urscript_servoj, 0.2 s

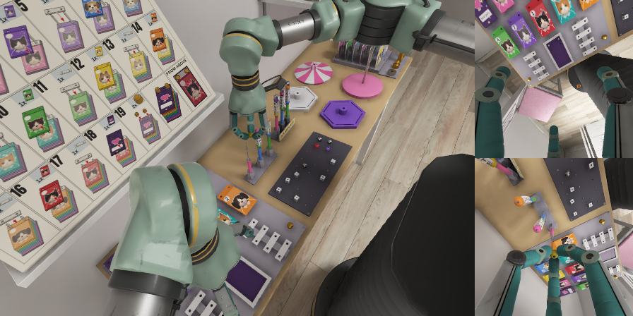R joints 95 14 -91 69 -118 109 78, 587 -47 207, 0 6 -100, -54 84 5, 11, tips 0 -13 146, 12 7 146, -13 7 147. L joints 109 55 -96 118 -114 114 -65, 421 271 257, 0 0 -100, 0 -100 0, 142, tips 0 82 147, 71 -41 147, -71 -41 147. Torso joints 343. Camera 282 303 699, 45 -42 -79, -79 -59 -14
servoj([1.6620, 0.2404, -1.5869, 1.2110, -2.0646, 1.8942, 1.3682]) # right
rq_move(235) # right
set_thumb([0.000, -0.013, 0.146]) # right
set_index([0.012, 0.007, 0.146]) # right
set_middle([-0.013, 0.007, 0.147]) # right
servoj([1.8942, 0.9684, -1.6734, 2.0590, -1.9957, 1.9966, -1.1425]) # left
rq_move(0) # left
set_thumb([0.000, 0.082, 0.147]) # left
set_index([0.071, -0.041, 0.147]) # left
set_middle([-0.071, -0.041, 0.147]) # left
set_torso([0.343])

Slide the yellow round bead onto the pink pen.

servoj([1.6670, 0.1936, -1.5894, 1.1309, -2.0502, 1.8810, 1.2868]) # right
rq_move(255) # right
set_thumb([0.000, -0.009, 0.145]) # right
set_index([0.007, 0.004, 0.143]) # right
set_middle([-0.007, 0.004, 0.144]) # right
servoj([1.8943, 0.9674, -1.6725, 2.0598, -1.9951, 1.9968, -1.1406]) # left
